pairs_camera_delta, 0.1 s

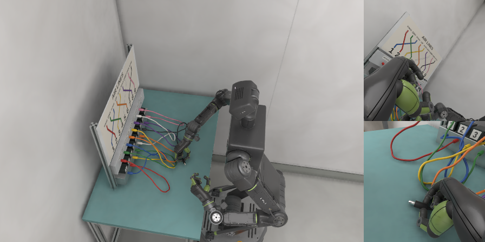R 8 244 2073, 16 90 40, -95 25 -20, 1, tips 18 34 106, 19 57 108, 6 43 72, -10 40 64, -21 39 57. L 97 266 1725, 10 -82 57, 88 34 33, 17, tips 17 -25 106, 17 -69 108, 6 -44 75, -10 -40 66, -21 -39 59. Base. Camera 1746, -2 -64 -77

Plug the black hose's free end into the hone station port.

R: position x=+1 y=-3 z=-4 rotation rx=-0.1 ry=+0.1 rz=-0.1 grip=-1 thumb thumb_x=+4 thumb_y=+25 thumb_z=-18 index index_x=+6 index_y=-24 index_z=-19 middle middle_x=+0 middle_y=+0 middle_z=-3 ring ring_x=+0 ring_y=+0 ring_z=-3 little little_x=+1 little_y=+0 little_z=-2 | L: grip=+1 thumb thumb_x=+0 thumb_y=+0 thumb_z=+0 index index_x=+0 index_y=+0 index_z=+0 middle middle_x=+0 middle_y=+0 middle_z=+0 little little_x=+0 little_y=+0 little_z=-1 | base forward=+0 left=+0 turn_left=+0.0
